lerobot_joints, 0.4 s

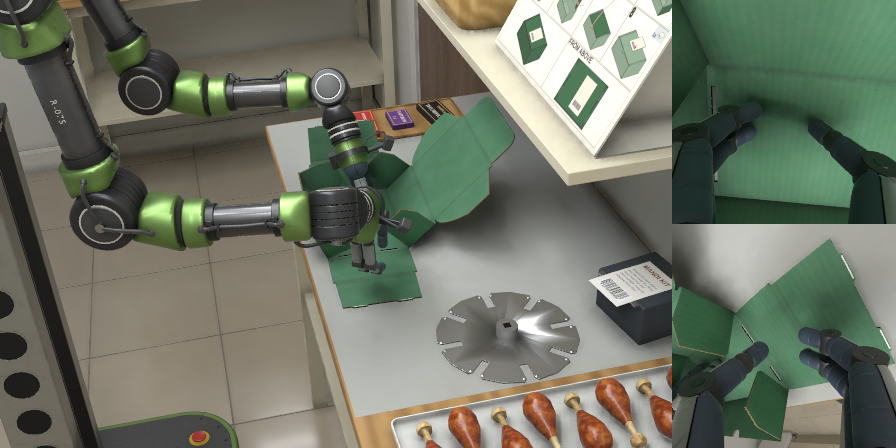R joints 14 1 91 62 -73 101, 542 -186 59, 23 34 -91, -50 -76 -41, 28, tips 0 -23 145, 12 22 147, -12 22 147. L joints -15 13 78 36 -74 92, 570 39 21, 22 3 -98, -5 -100 -4, 45, tips 0 31 145, 12 -29 146, -12 -33 146. Torso joints 747. Base. Camera 289 -1529 996, 11 84 -54, 98 -18 -7
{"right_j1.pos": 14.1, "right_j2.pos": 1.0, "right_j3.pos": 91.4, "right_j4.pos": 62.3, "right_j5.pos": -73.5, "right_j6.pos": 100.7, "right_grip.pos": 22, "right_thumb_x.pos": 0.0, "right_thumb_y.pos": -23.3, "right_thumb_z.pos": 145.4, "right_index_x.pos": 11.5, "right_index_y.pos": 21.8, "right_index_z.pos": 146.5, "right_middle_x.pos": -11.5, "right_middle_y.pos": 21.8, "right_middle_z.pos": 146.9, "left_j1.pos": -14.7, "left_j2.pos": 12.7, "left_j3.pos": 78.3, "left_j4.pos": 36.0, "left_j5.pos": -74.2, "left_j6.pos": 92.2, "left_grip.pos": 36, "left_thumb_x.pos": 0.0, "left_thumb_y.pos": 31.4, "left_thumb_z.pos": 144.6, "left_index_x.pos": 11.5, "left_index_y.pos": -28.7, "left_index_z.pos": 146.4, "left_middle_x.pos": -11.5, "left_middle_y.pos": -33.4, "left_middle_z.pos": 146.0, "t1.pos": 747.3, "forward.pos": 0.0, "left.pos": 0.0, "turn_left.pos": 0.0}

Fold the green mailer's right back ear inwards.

{"right_j1.pos": 14.0, "right_j2.pos": 1.3, "right_j3.pos": 91.2, "right_j4.pos": 62.0, "right_j5.pos": -73.6, "right_j6.pos": 101.0, "right_grip.pos": 22, "right_thumb_x.pos": 0.0, "right_thumb_y.pos": -23.2, "right_thumb_z.pos": 145.5, "right_index_x.pos": 11.5, "right_index_y.pos": 22.3, "right_index_z.pos": 146.9, "right_middle_x.pos": -11.5, "right_middle_y.pos": 22.1, "right_middle_z.pos": 147.0, "left_j1.pos": -14.9, "left_j2.pos": 12.9, "left_j3.pos": 75.7, "left_j4.pos": 35.5, "left_j5.pos": -72.5, "left_j6.pos": 91.3, "left_grip.pos": 20, "left_thumb_x.pos": 0.0, "left_thumb_y.pos": 22.4, "left_thumb_z.pos": 142.8, "left_index_x.pos": 11.5, "left_index_y.pos": -21.9, "left_index_z.pos": 145.3, "left_middle_x.pos": -11.5, "left_middle_y.pos": -22.9, "left_middle_z.pos": 145.4, "t1.pos": 746.2, "forward.pos": 0.0, "left.pos": -0.1, "turn_left.pos": 0.0}
